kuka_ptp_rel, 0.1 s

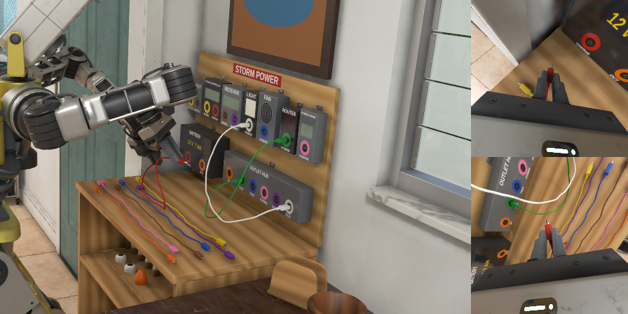R joints 109 15 -106 110 -106 93 -30, 449 -59 177, 51 -28 -82, -76 -60 -27, 12. L joints 104 37 -126 107 -128 72 -66, 528 237 77, 54 33 -77, 52 -85 -1, 12. Torso joints 376. Base. Camera -330 -1586 665, 52 81 -27, 85 -52 7

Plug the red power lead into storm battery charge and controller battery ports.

R: PTP_REL {A1 0.34, A2 -0.65, A3 1.10, A4 -1.67, A5 -0.77, A6 -2.19, A7 -3.77}
R: GRIP(0.0)
L: PTP_REL {A1 0.31, A2 0.74, A3 -0.23, A4 0.00, A5 -0.69, A6 -2.14, A7 -2.83}
L: GRIP(0.0)
